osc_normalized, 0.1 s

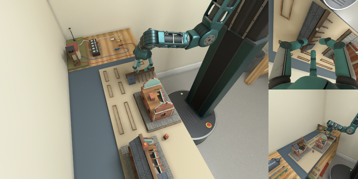R 424 -141 99, 9 -1 -100, 13 99 0, 40, tips 0 -28 152, 24 14 152, -24 14 153. Base. Camera 707 403 705, -24 -55 -80, -90 44 -4

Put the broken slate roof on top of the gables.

[0.001, -0.001, -0.005, 0.000, 0.000, 0.000, 0.46, 0.000, 0.000, 0.000, 0.000, 0.000, 0.000, 0.000, 0.000, 0.000, 0.000, 0.000, 0.000]
